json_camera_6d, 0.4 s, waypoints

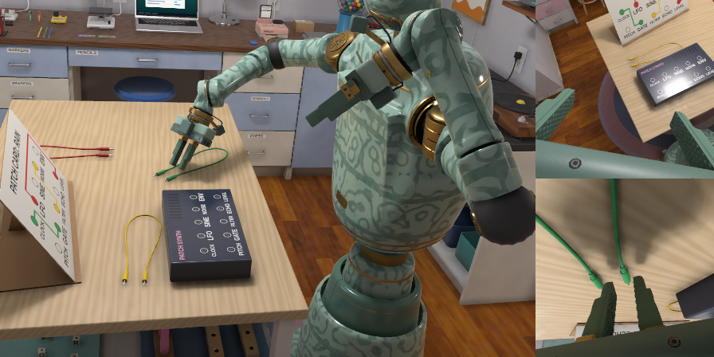R -241 -41 1628, -42 91 -3, 80 36 -48, 21. L 94 -105 1001, -75 55 38, 34 -16 92, 110. Base. Camera 1604, 10 -87 -48
{"right": {"position": [-0.241, -0.041, 1.628], "rotation": [0.420, 0.228, 0.878, 0.803, 0.357, -0.477], "gripper": 0.021}, "left": {"position": [0.094, -0.105, 1.001], "rotation": [-0.567, -0.821, 0.065, 0.344, -0.164, 0.925], "gripper": 0.110}, "base": [0.000, 0.000, 0.000]}

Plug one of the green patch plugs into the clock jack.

{"right": {"position": [-0.243, -0.027, 1.632], "rotation": [0.426, 0.231, 0.875, 0.798, 0.361, -0.483], "gripper": 0.021}, "left": {"position": [0.094, -0.105, 1.001], "rotation": [-0.567, -0.821, 0.065, 0.345, -0.165, 0.924], "gripper": 0.110}, "base": [0.000, 0.000, 0.000]}
